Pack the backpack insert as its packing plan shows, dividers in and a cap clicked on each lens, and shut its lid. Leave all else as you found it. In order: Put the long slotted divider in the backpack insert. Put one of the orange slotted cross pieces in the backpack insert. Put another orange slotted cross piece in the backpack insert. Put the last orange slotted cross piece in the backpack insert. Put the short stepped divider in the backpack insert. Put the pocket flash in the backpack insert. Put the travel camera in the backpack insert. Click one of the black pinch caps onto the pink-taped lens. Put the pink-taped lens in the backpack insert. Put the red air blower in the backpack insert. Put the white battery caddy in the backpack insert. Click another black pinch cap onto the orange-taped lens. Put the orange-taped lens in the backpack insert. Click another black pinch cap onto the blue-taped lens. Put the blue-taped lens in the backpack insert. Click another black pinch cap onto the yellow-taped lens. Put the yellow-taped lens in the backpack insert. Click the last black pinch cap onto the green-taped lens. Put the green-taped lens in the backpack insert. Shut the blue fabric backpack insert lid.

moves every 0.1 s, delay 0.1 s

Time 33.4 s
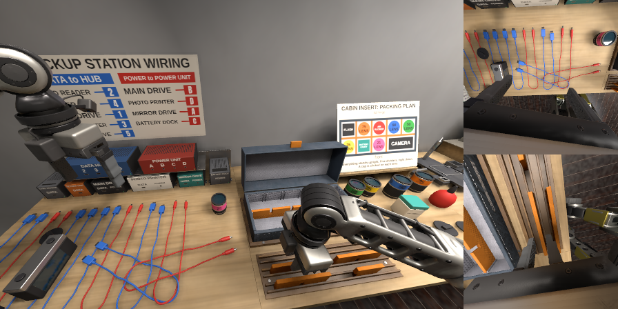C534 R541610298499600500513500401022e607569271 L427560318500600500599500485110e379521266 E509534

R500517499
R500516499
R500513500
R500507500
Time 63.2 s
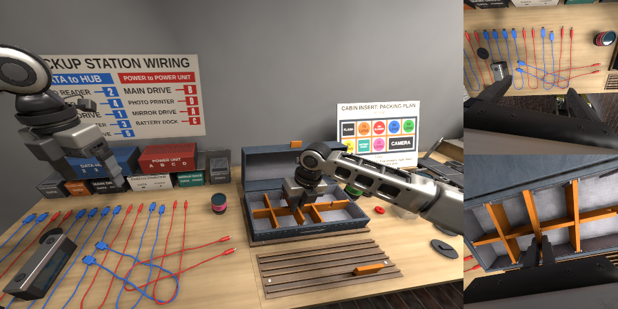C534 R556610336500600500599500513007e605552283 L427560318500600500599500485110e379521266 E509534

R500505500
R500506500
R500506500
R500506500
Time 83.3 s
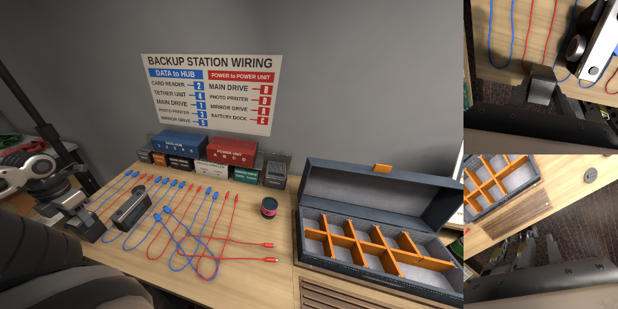C534 R616560250500600500586500449022e623533183 L391608323500600500597500475048e385546251 E531534

L500476500
L500462500e499495499
L502453500e499495503
L513453500e497484503
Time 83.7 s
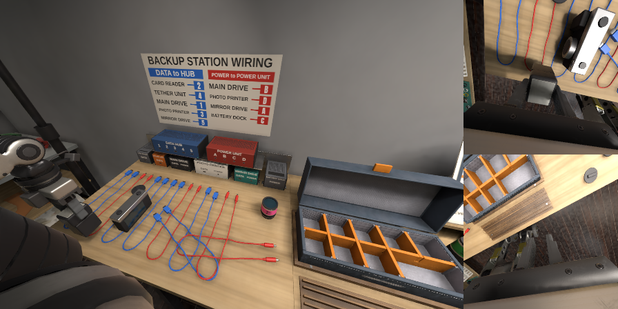C534 R616560250500600500586500449022e623533184 L391595323500600500597500475048e385544251 E531534

Re500498499 L526459501e496478507
L541475502e497486513
R500500500 L550490502e498496519
L554498502500501500500e498499523
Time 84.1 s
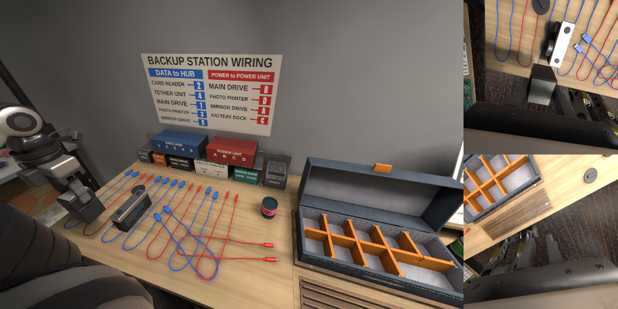C534 R616560250500600500586500449022e623532183 L407580323500600500597500475048e383537256 E531534

L555499502e499499530
L556500501e500497535
L556500501e502497541
L555499502e506495548
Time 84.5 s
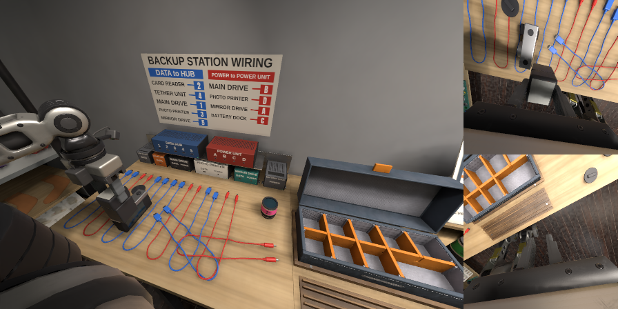C534 R616560250500600500586500449022e623532183 L431581324499600500597501474048e383536271 E531534

L555500502e510495552
L555500502
L556499502
L556499502
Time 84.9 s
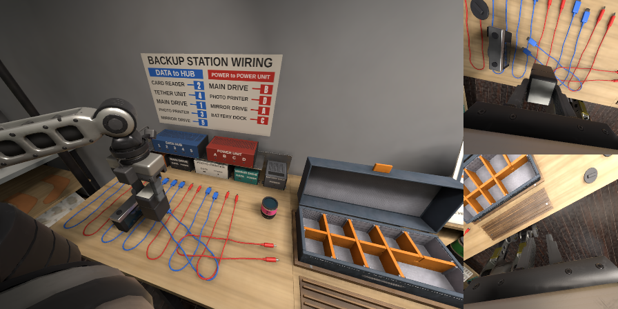C534 R616560250500600500586500449022e623532183 L453580325499600500597501474048e387534289 E531534

L555499502
L555500502
L555499501
L555499501e550493542
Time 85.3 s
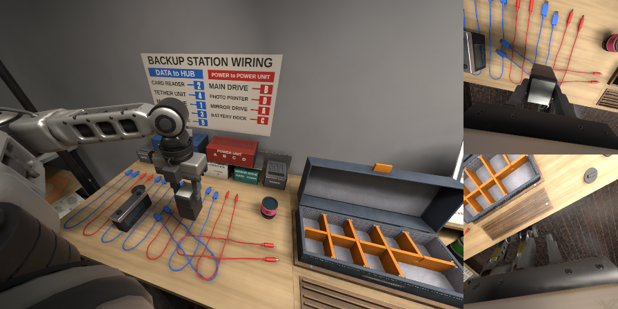C534 R616560250500600500586500449022e623532183 L480580325499600500597501474048e409532320 E531534

L555499502
L555499502
L555500502500501499500
L555499502
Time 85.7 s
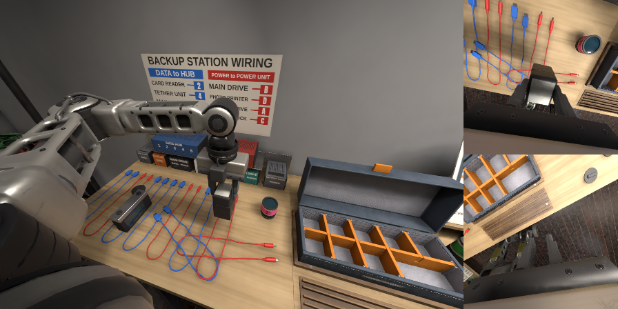C534 R616560250500600500586500449022e623532183 L504581326499600499596500473048e433530334 E531534

L555499502
L555499502e555495508
L555499502
L554498503
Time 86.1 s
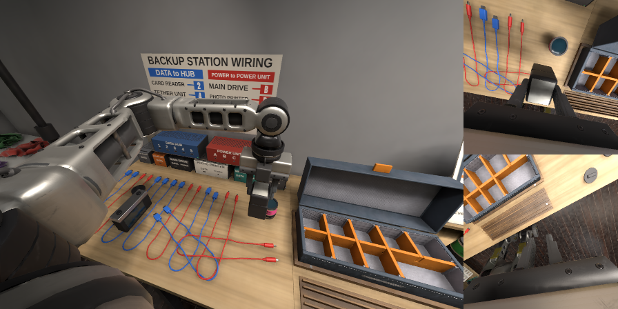C534 R616560250500600500586500449022e623532183 L525580326500600499596500473048e451529338 E531534

L554499503
L555499503
L554500503
L551501503
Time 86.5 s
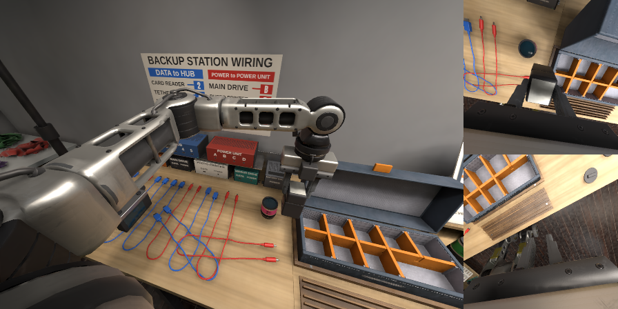C534 R616560250500600500586500449022e623532183 L553580327500600499596500473048e481529335 E531534

L545504503e542499482
L533510503
L520515503
L510518503
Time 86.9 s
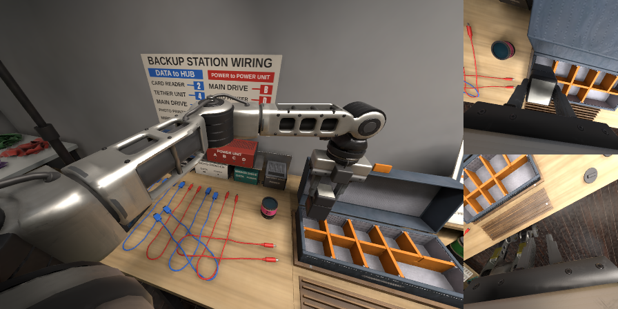C534 R616560250500600500586500449022e623532183 L567584327500600499596500473048e494529329 E531534

L504517502
L501510501
hold
hold
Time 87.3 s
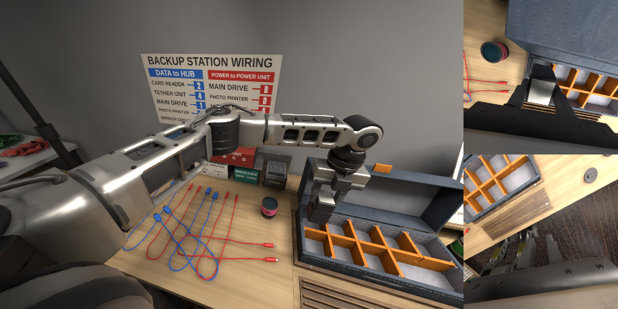C534 R616560250500600500586500449022e623532183 L569590328500600500596500473048e497533327 E531534

hold
hold
L500505500
L499512500
L499515500
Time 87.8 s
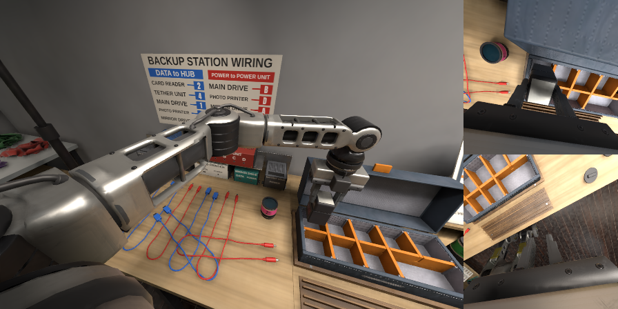C534 R616560250500600500586500449022e623532183 L569591328500600500596500473048e497534327 E531534

L500515500
L500516500
L500518500
L500518500
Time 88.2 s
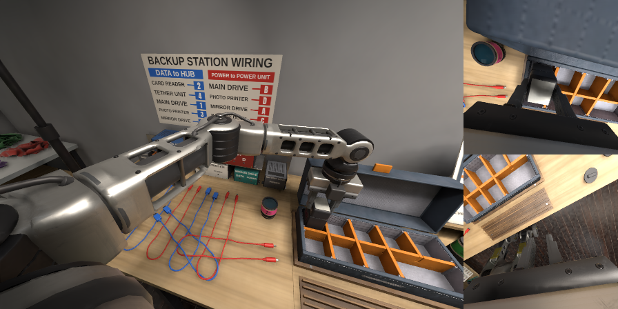C534 R616560250500600500586500449022e623532183 L569599328500600500596500473048e497538327 E531534

L500515500
L500511500
L500507500
hold
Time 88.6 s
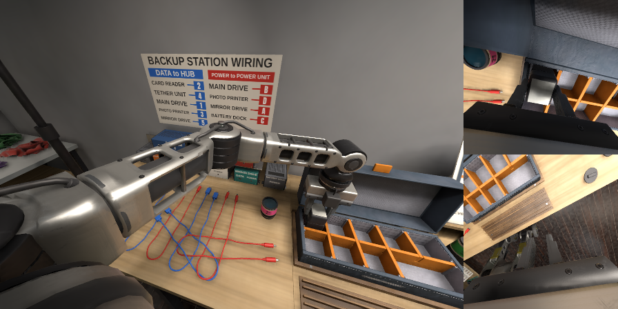C534 R616560250500600500586500449022e623532183 L569605328500600500596500473048e497541327 E531534

hold
hold
L500500500500500500510
hold
hold
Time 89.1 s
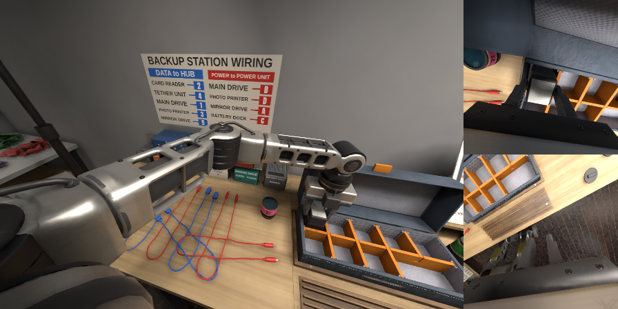C534 R616560250500600500586500449022e623532183 L569605328500600500596500473058e497542327 E531534

hold
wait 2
L500490500e501492501
L499478500e498485503
L497464500e497481504
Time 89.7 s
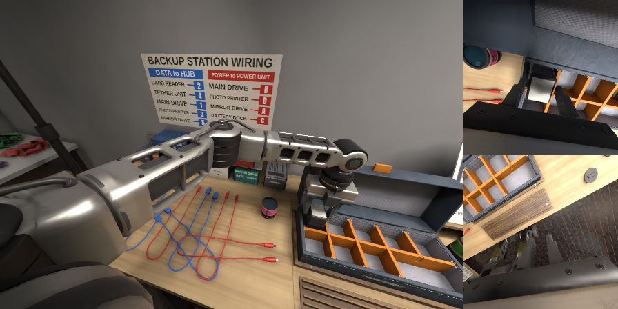C534 R616560250500600500586500449022e623532183 L569602328500600500596500473058e497541327 E531534

Re500500500 L492458501e492478506
L477465502
L461479503
L452491504
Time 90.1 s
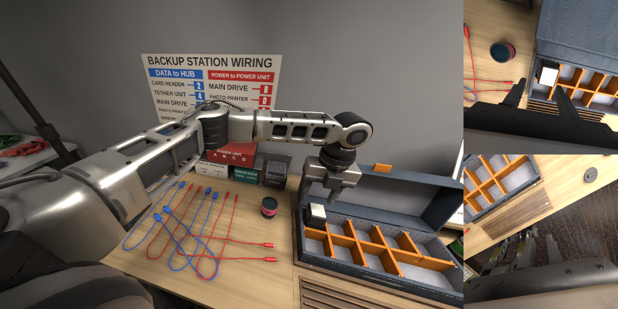C534 R616560250500600500586500449022e623532183 L561587329500600500596500473058e491532330 E531534

L448500504500500501496
L446505504e448501513
Re500500500 L446506505e448500508
L446506504499500500500e447502505
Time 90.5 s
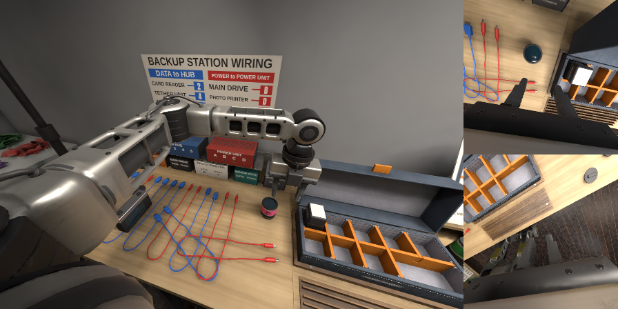C533 R616561250500600500586500449022e623532183 L536588331500600501596500473054e464532338 E531534

Re500502501 L447506504e447503500
L447505504
L446506504
L447505505
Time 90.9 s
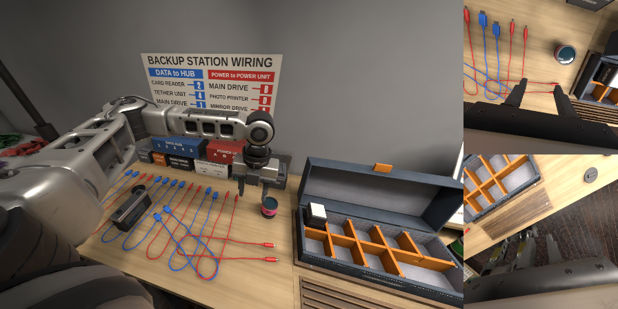C534 R616560250500600500586500449022e623532183 L515589332501600500596499473054e446532338 E531534

L447505504
L447505504
L447505504
L447505504
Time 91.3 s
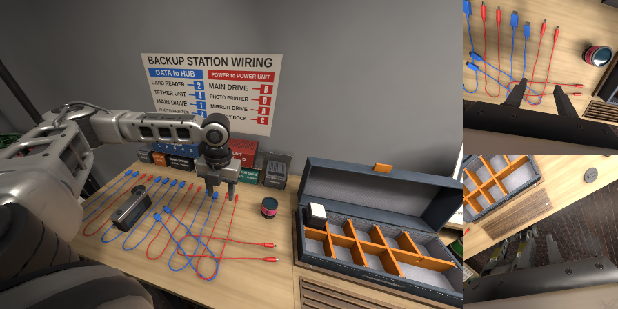C534 R616560250500600500586500449022e623532183 L489591334501600500596499473054e417534327 E531534

L447505504
L447505505
L448505505
L448505504
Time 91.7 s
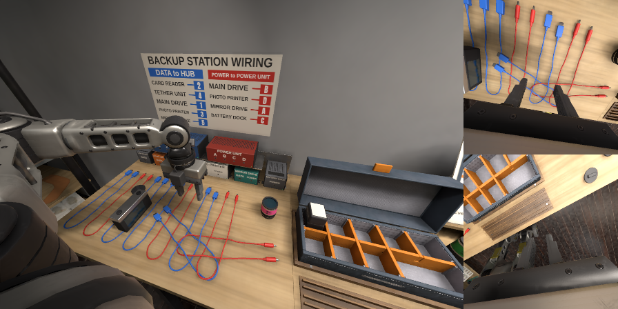C534 R616560250500600500586500449022e623532183 L466594336501600500596499473054e399534310 E531534

L447504504
L447504504e477498459
L448505504e481500461
L448505505e485501464
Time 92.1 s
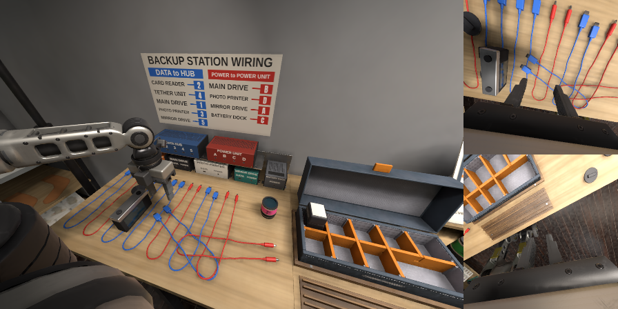C534 R616560250500600500586500449022e623532184 L443595338501600500596499473054e388532291 E531534

L448505505e488499466
L450505504e491499471
L455504503
L468506503
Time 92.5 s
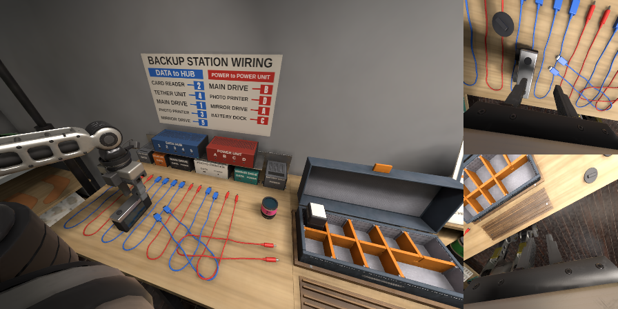C534 R616560250500600500586500449022e623532183 L423598339501600500596499473054e385533281 E531534

L481508502
L492506501
hold
L500500500
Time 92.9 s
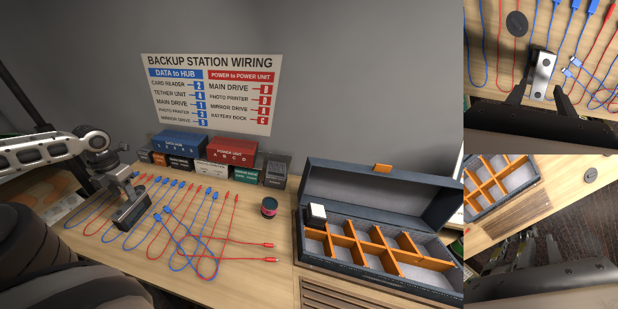C534 R616560250500600500586500449022e623532183 L416600340500600500596500473054e384532277 E531534

hold
hold
L501508500500501500500
L501516499
L500518500
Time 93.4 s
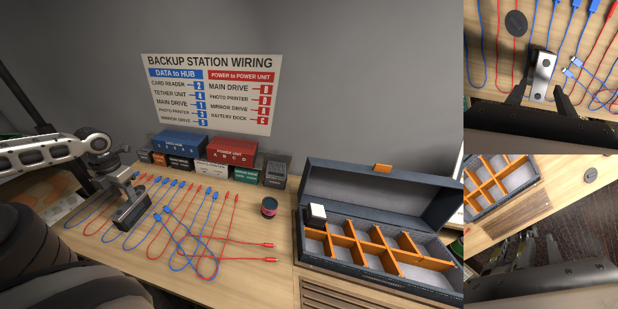C534 R616560250500600500586500449022e623532183 L416602340500600500596500472054e384532277 E531534

L500516500
L500513500
L500510500
L500506500
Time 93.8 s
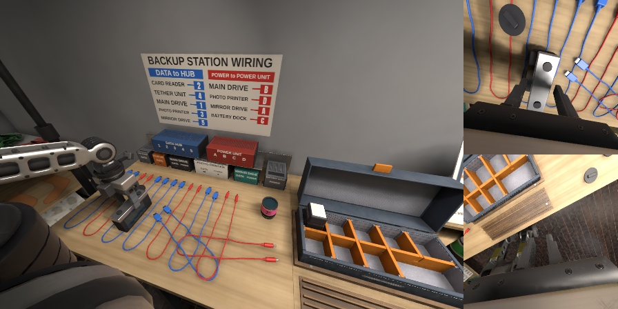C534 R616560250500600500586500449022e623532183 L416609340500600500596500472054e384532279 E531534

hold
hold
L500500500500500500460
L500500500500500500460
L500500500500500500460
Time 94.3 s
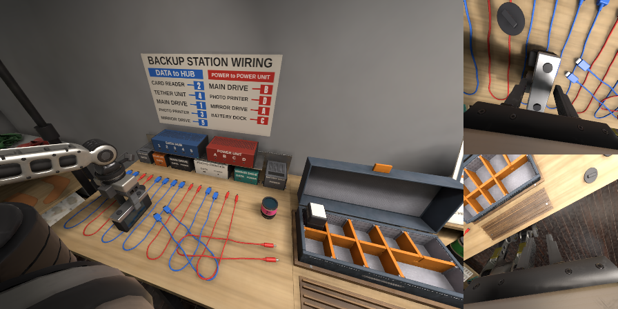C534 R616560250500600500586500449022e623532183 L416610340500600500596500472043e384532279 E531534

L500500500500500500490
L500500500500500500490
L500500500500500500490
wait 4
L500490499
L501479498e498503491
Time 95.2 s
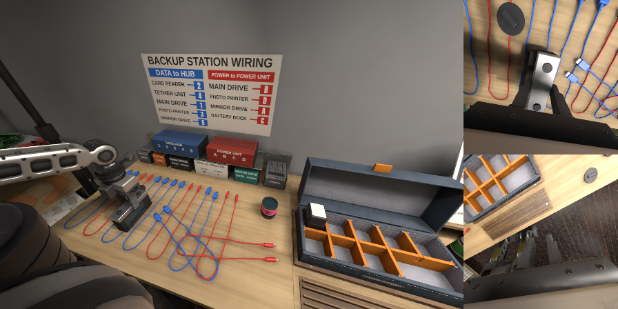C534 R616560250500600500586500449022e623532183 L416609339500600499596500472038e384532279 E531534

L507468492
L513461484
L516458478
L516458476
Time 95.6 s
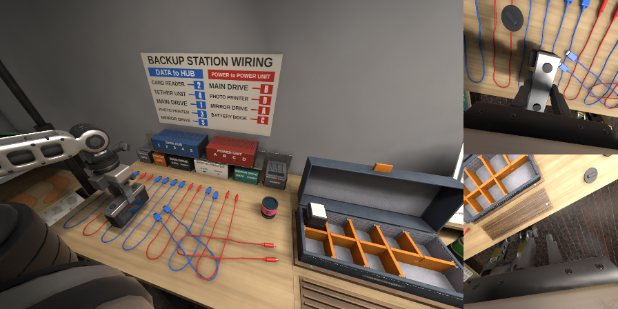C534 R616560250500600500586500448022e623532183 L421593333500600500596500472038e383531272 E531534

L516461478e499503489
L515465480e498506493
L511473485
L507481489
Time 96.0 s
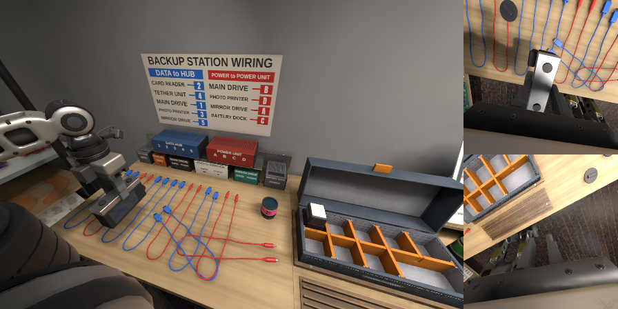C534 R616560250500600500586500449022e623532183 L426580325500600500596500472038e383533269 E531534

L504490494
hold
hold
hold
B500500494
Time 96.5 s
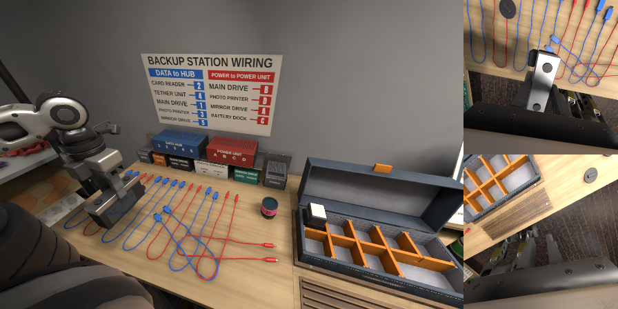C534 R616560250500600500586500449022e623532183 L428577323500600500596500472038e383533268 E531534

B500500484
L501498500 B500500472
R501500499 B500500461
L501498501 B500500452
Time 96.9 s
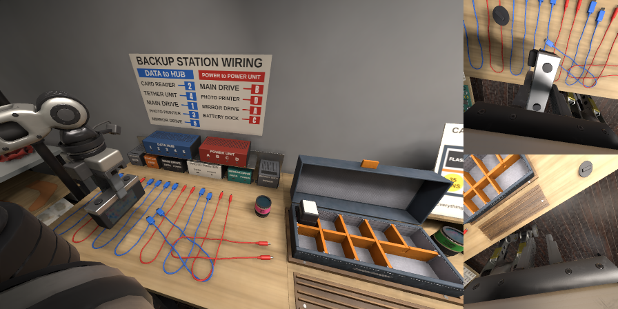C534 R616560250500600500586500449022e624532185 L428576323500600500596500472038e382533266 E531534

R500500499500501500500 B500500443
R500500499 B500500436
B500500430
L501498500 B500500426
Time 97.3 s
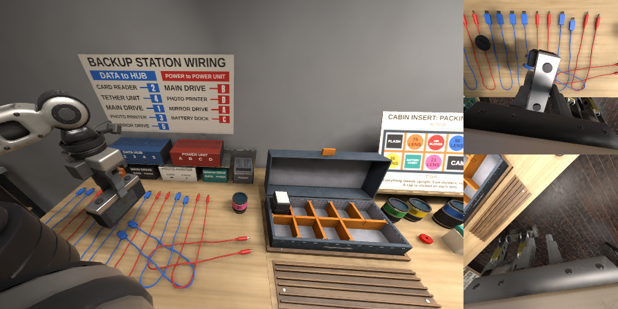C534 R616560249500600500585500448022e623532183 L428576324500600499596500472038e383533268 E531534

B500500423
B500500423
B500500424
L500499499 B500500427
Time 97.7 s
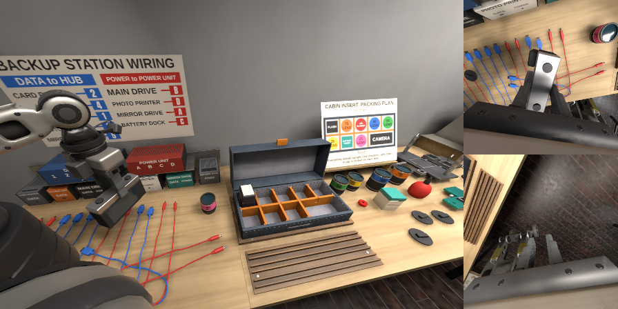C534 R616560249500600500585500448022e623532183 L428576324500600499596500472038e383533269 E531534

B500500431
B500500438
B500500445
B500500454
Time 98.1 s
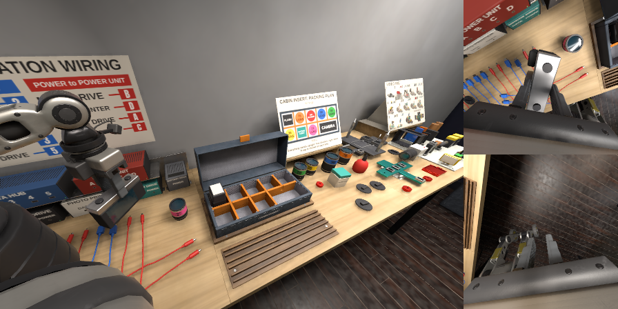C534 R616560249500600500585500448022e623532183 L428576324500600499596500472038e383533269 E531534

B500500464
B500500475
R500500501 L499498499 B500500486
hold
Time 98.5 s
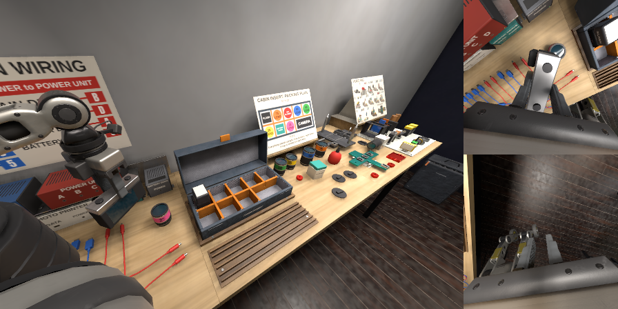C534 R616560250500600500585500448022e623532183 L428576324500600499596500472038e383533268 E531534

hold
L500499500
hold
hold
L503489501500502500500
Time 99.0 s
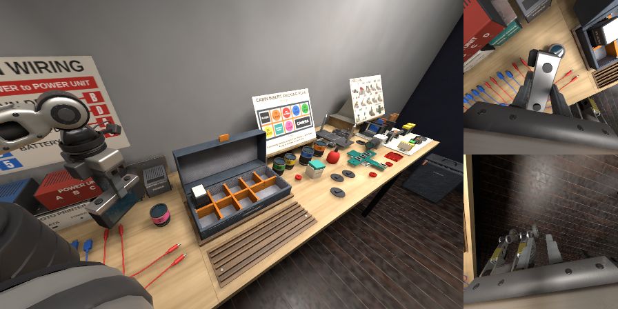C534 R616560250500600500585500448022e623532183 L428576323500600500596500472038e383533268 E531534

L509481503500505500500e502494513
L525486508500508500500e504489528
L540497512500509500500e508493544
L548504515500509500500
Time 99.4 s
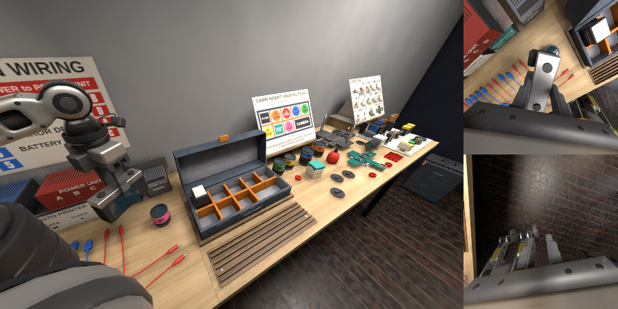C533 R616560250500600500585500448022e623532183 L435572326500600499593500464038e385530280 E531534

L550506517500509500500
L551508516500510500500
L551508516501510500500
L551507516501509500500
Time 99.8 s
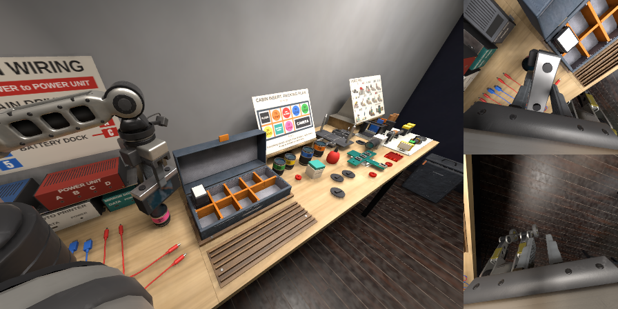C534 R616560250500600500585500448022e623532183 L457575333499600499587500451038e395532305 E531534

L551507516500509499500
L550508517500510499500e540505541
L550508517500510500500e543502537
L550507516501509500500
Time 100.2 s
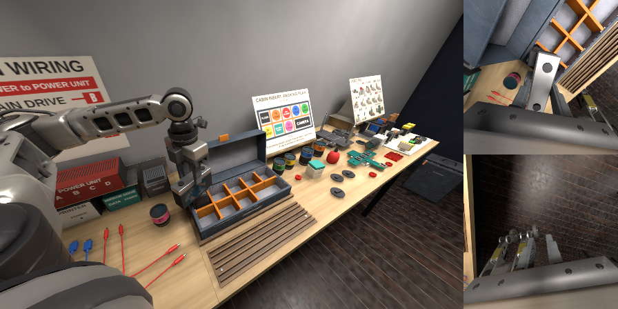C534 R616560250500600500585500448022e623532183 L477579339500600499580500440038e408534320 E531534

L550507516501509500500
L550507517500510499500
L550507517500510499500
L550507517501509500500
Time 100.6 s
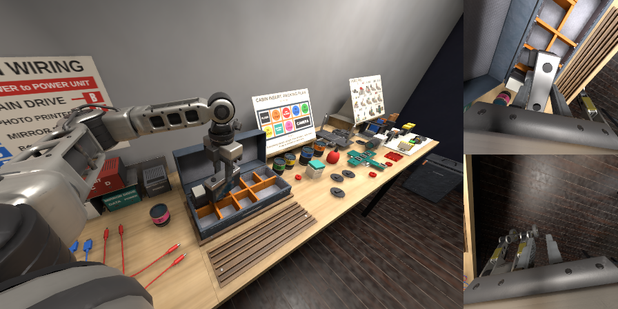C534 R616560250500600500585500448022e623532183 L499583347499600499571500429038e429536333 E531534

L551507517501509500500
L550507517501509499500
L549507517501510499500
L547506517501509500500
